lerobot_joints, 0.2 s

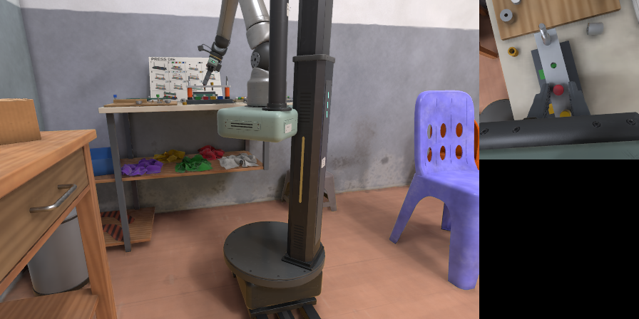R joints 24 21 -14 109 41 49 81, 501 -221 908, 36 24 -90, 57 -82 1, 27. Torso joints 421. Base. Camera -402 906 876, 51 -82 -26, -85 -52 -1
{"j1.pos": 24.2, "j2.pos": 21.5, "j3.pos": -14.0, "j4.pos": 109.2, "j5.pos": 40.6, "j6.pos": 48.7, "j7.pos": 80.9, "grip.pos": 24, "t1.pos": 420.9, "forward.pos": 0.0, "left.pos": 0.0, "turn_left.pos": 0.0}

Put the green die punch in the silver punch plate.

{"j1.pos": 24.1, "j2.pos": 21.4, "j3.pos": -14.1, "j4.pos": 109.2, "j5.pos": 40.4, "j6.pos": 48.9, "j7.pos": 81.0, "grip.pos": 24, "t1.pos": 420.9, "forward.pos": 0.0, "left.pos": 0.0, "turn_left.pos": 0.0}
